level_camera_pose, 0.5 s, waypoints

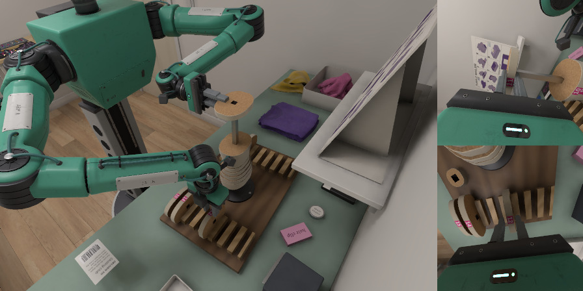R -70 653 411, 0 100 0, 82 0 -58, 24. L -13 387 580, 81 0 -58, 0 100 0, 15. Base. Camera 776, -5 69 73, 100 7 0
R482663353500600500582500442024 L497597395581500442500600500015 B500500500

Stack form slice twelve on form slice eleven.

R483670353 L497613395581500442500600500008
